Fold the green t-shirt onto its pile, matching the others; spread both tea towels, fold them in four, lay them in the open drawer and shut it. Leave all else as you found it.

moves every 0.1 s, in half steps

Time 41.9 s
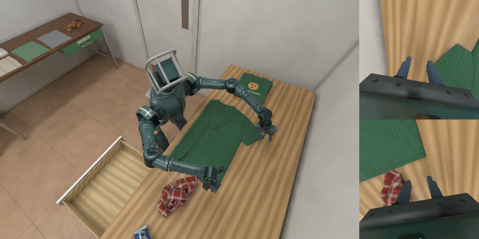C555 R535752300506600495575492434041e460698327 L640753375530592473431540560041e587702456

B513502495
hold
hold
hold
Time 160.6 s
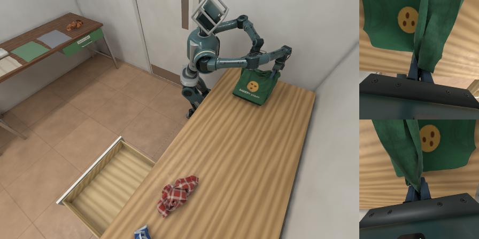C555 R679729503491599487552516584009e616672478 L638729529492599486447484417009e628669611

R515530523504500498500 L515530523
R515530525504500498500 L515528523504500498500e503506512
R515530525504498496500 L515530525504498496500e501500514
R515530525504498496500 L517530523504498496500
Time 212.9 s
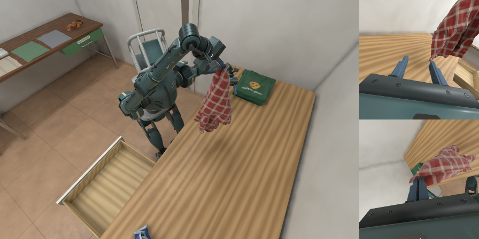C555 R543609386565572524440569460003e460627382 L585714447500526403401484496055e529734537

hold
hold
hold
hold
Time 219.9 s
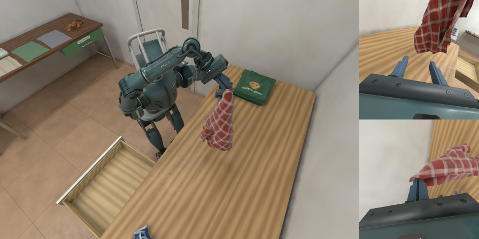C555 R547618363569563465436576509003e446623376 L569720420490530405401493509055e543723538

R503510478498522496500 L483508473502504496500e532452503
R501508476498522496500 L483506473e536448496
R501510476498524496500 L485506473502504498500e538448494
R503510478498524498500 L483506473502504498500e538448490
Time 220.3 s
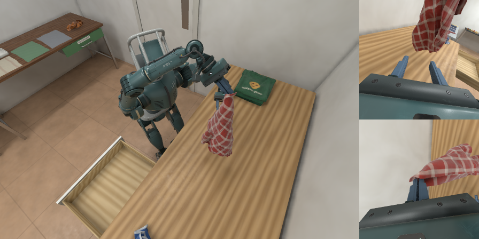C555 R548620359564561453440578519003e447622378 L565722414488532406401495511055e550712537

R503510478500524498500 L485506473500504496500e537448486
R501508478500524496500 L483506473500504496500e537450480
R501510476498524496500 L483506471502504496500e539452476
R501508478498524496500 L483506473e537450472
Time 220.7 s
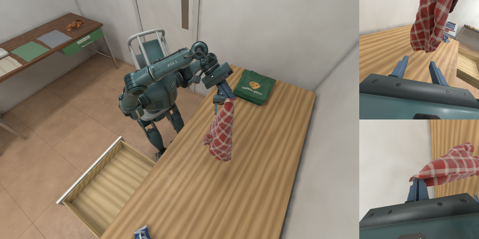C555 R548622354556559442446579528003e450622381 L562723408485533407401497514055e558702534

R501510478498524496500 L483508473502504498500
R501510478498524496500 L483508473502504498500
R501510478498522498500 L485506473502504496500
R501510480500522498500e523508519 L485506475
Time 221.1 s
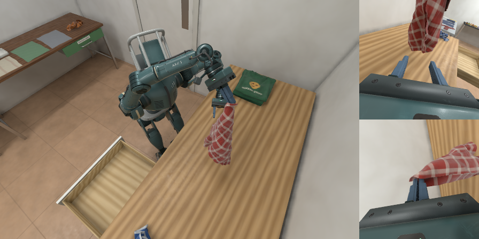C555 R549624350548557434452581535003e454624384 L558724403484534407401499517055e565694528

R499506488500514498500e517506515 L489502482500502498500
R500500496e504502506
hold
hold
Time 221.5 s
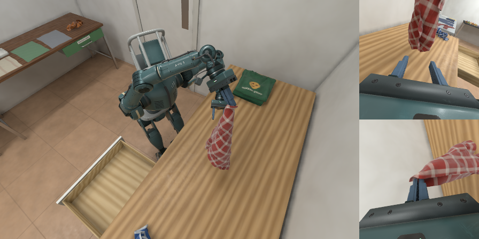C555 R549625348543557430456581538003e456624386 L557725400483534408402500518055e567692525

hold
hold
hold
hold
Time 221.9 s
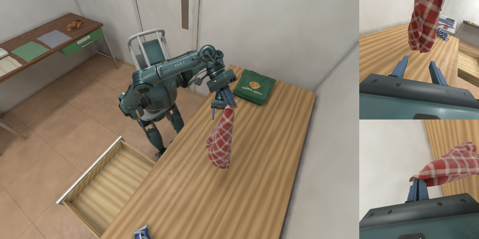C555 R549625348543557430456581538003e456624386 L557725400483534408402500518055e567692525

hold
hold
hold
hold
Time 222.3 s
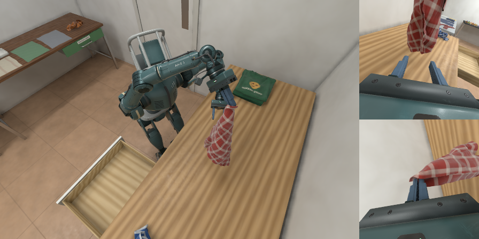C555 R549625348543557430456581538003e456624386 L557725400483534408402500518055e567692525

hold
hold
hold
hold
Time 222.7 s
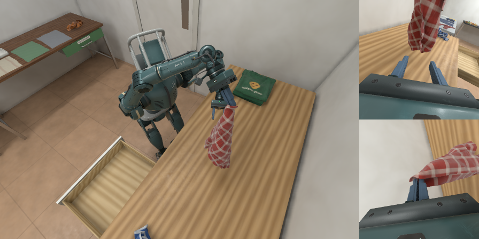C555 R549625348543557430456581538003e456624386 L557725400483534408402500518055e567692525

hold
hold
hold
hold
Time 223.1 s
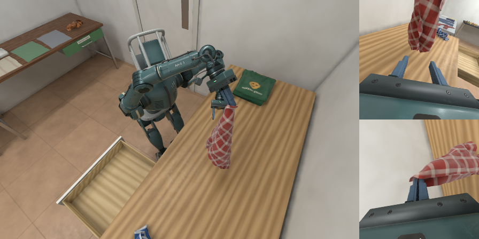C555 R549625348543557430456581538003e456624386 L557725400483534408402500518055e567692525

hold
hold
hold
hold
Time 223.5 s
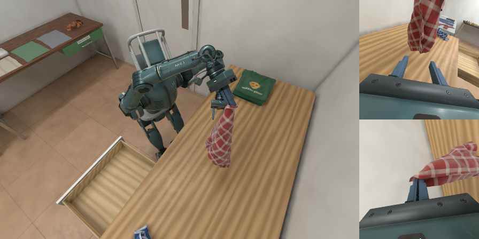C555 R549625348543557430456581538003e456624386 L557725400483534408402500518055e567692525

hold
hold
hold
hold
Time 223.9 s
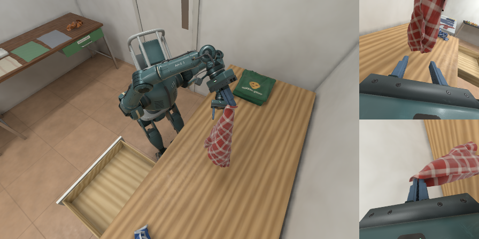C555 R549625348543557430456581538003e456624386 L557725400483534408402500518055e567692525

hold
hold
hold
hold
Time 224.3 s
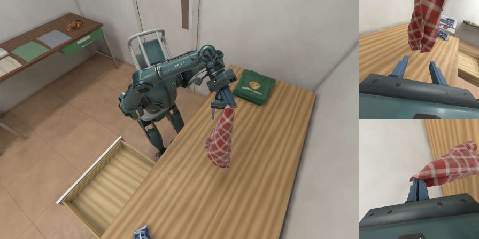C555 R549625348543557430456581538003e456624386 L557725400483534408402500518055e567692525

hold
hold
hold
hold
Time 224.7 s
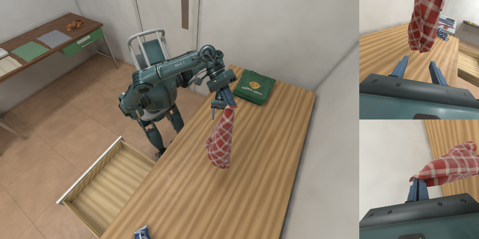C555 R549625348543557430456581538003e456624386 L557725400483534408402500518055e567692525

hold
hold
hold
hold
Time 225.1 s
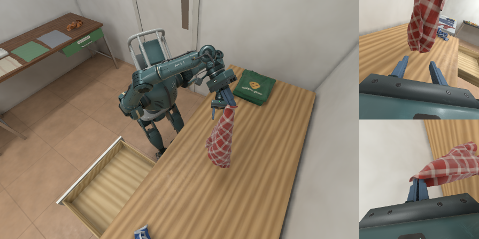C555 R549625348543557430456581538003e456624386 L557725400483534408402500518055e567692525

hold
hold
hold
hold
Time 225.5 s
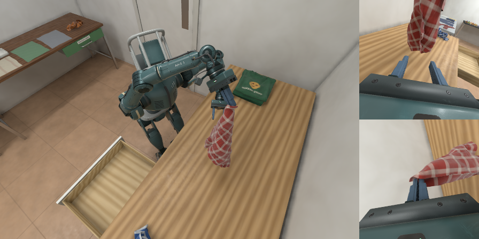C555 R549625348543557430456581538003e456624386 L557725400483534408402500518055e567692525

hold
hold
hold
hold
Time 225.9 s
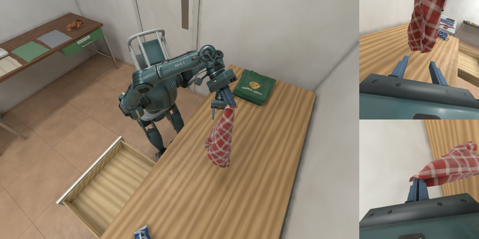C555 R549625348543557430456581538003e456624386 L557725400483534408402500518055e567692525

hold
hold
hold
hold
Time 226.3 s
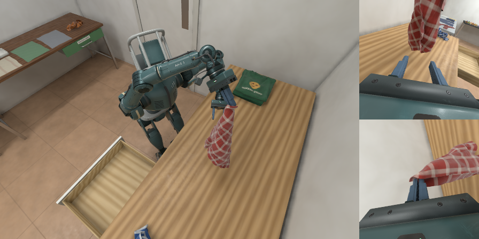C555 R549625348543557430456581538003e456624386 L557725400483534408402500518055e567692525

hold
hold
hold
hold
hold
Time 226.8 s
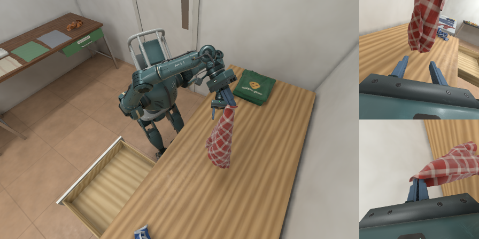C555 R549625348543557430456581538003e456624386 L557725400483534408402500518055e567692525

L497508482
Re500498500 L495514466e530480457
L492516458e534482448
Re502504502 L490514462e528496455
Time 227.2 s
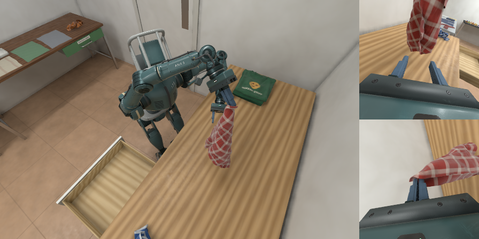C555 R549625348543557430456581538003e456625386 L556728394482534408402500519055e572689518

L490512462500500500497
Re500494498 L488514460e522522457
L490514456
L490514454
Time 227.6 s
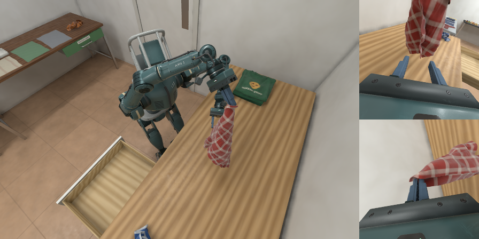C555 R549624348543557430456581538003e457625386 L553730385482534408402500519052e577692509

L490522454
L492516456
L490514456500500500495
L490516456
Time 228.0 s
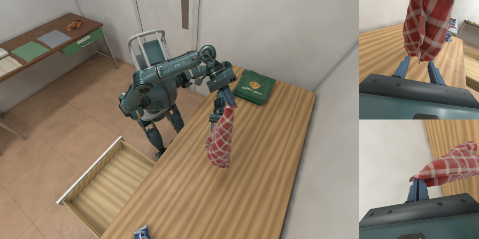C555 R549625348543557430456581538003e457625386 L551733376482534408402500519047e580699499

L490518454500500500497
L492518454
L492512464
hold
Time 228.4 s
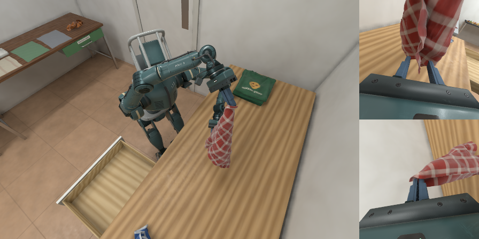C555 R549625348543557430456581538003e457625386 L550737368482534408402499518044e581704490

hold
hold
L500500500
hold
hold
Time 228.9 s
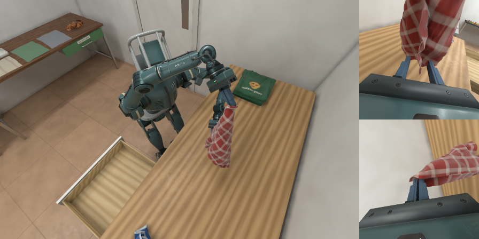C555 R549625348543557430456581538003e457625386 L550737368483534408402499518044e581704490

L500500500500500500460
L500500500500500500460
L500500500500500500460
hold
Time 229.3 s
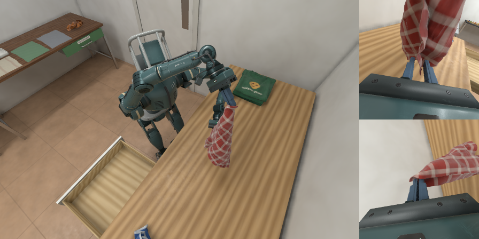C555 R549625348543557430456581538003e457625386 L550737368483534408402499518019e581704490

hold
hold
hold
hold
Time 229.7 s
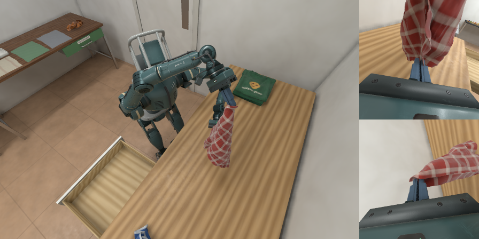C555 R549625348543557430456581538003e457625386 L550737368483534408402499518002e581704490

hold
hold
hold
hold
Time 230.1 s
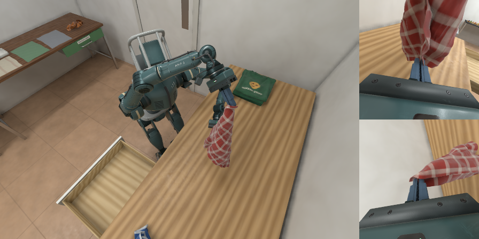C555 R549625348543557430456581538003e457625386 L550737368483534408402499518002e581704490

hold
hold
hold
hold
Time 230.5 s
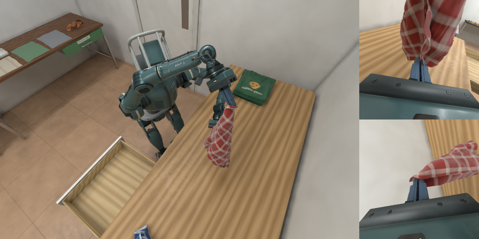C555 R549625348543557430456581538003e457625386 L550737368483534408402500518002e581704490

hold
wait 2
R494512494506496504500 L511490516508504498500
R485522487514490505500 L521480533516506495500
R481526483518488505500 L530472539518506493500
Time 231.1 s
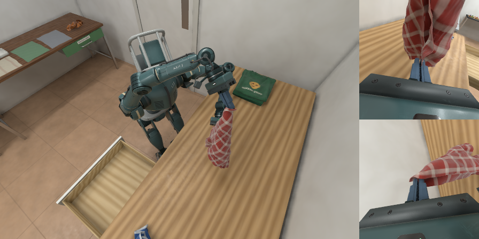C555 R547628346545562436452577541003e455625383 L553734372481541411402500521002e582695491

R483524485516488505500 L526478535516506493500e497410522
R487524489516488507500 L530478535516506493500e491432522
R485524487516488507500e481504467 L528478537516506495500e489458528
R483526485516486505500 L526476539518508495500e490482536
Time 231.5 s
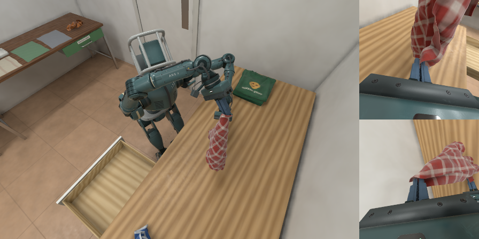C555 R544633343547571447445570545003e451625376 L559729380479551417403502525002e581681496

R481524485516486505500 L524472539518508495500e490492536
R481528487518486507500 L526474541518510495500
R483528485518488507500 L528474543518510495500
R483526485518488507500 L530472543520508495500
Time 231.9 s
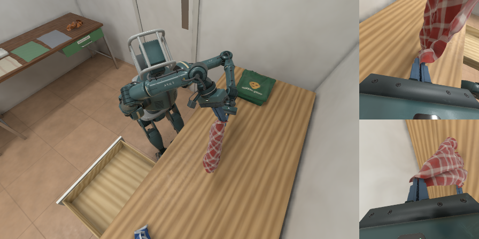C555 R541638340548578460438563547003e447627368 L564725388476561424405501531002e578681504

R481528485518486507500 L528474541520508493500
R481526485518486507500 L530474541520508493500
R481526485518486507500 L528474543518508495500
R481528487516488507500 L528470543518508493500
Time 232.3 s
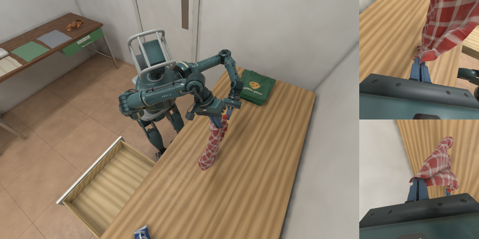C555 R537644337547585477429552548003e445631361 L570718398475573436407500537002e577680507

R483534489514492507500 L522464535518506489500
R488540493512496507500 L517458527515506485500
R490542494512498507500e491508480 L517456523515506485500e496474494
R490542496512498507500e489508482 L517456525515506485500
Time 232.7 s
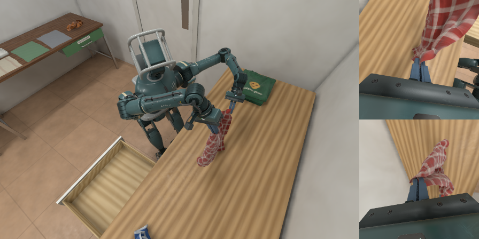C555 R534652335543589486425543550003e444634356 L574709404480582446409505541002e576677508

R488540495510498508500e491512482 L517458525515504485500
R488544495510498508500 L517458525515504485500
R490542494512498507500 L517456525515504485500
R490540494512498505500 L517454525515506483500
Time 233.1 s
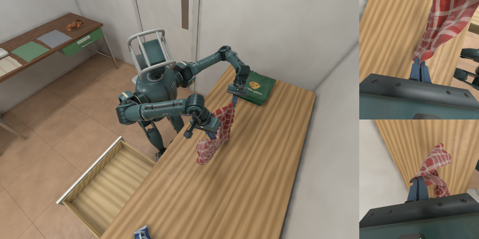C555 R532661334538592494422535552003e442637352 L578700409488589456411510544002e576672506

R488540495510498506500 L517456525515506485500
R488542495510498508500 L517454525515504485500
R490542494512498507500 L517456527515504485500
R490542494512498507500 L517456527515506483500e493468488
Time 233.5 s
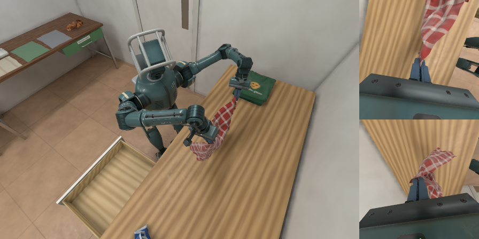C555 R530670333534594503420527554003e442641348 L582691415496594466414514549002e576667503

R488542495512498507500 L519454525515506483500e491464488
R488542495510498508500 L517454525515504483500e489462488
R488542495510498508500 L519456527515504485500e489466488
R490534496510498506500 L515462523513504487500
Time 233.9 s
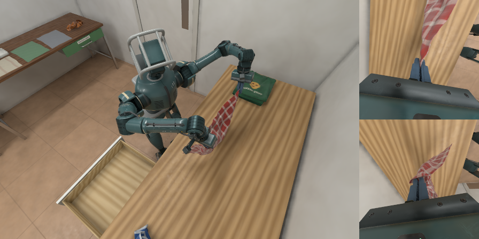C555 R527679331529595510418519554003e441645344 L586682420505597477417517553002e574660501

R494518498 L509478512
hold
hold
R502500500 L500500500
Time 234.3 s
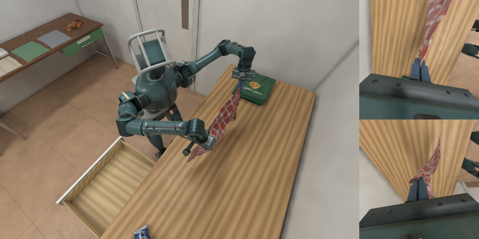C555 R527680331528595512418517554003e441647343 L586680421507597479418518554002e573658500

L500500500
hold
hold
hold
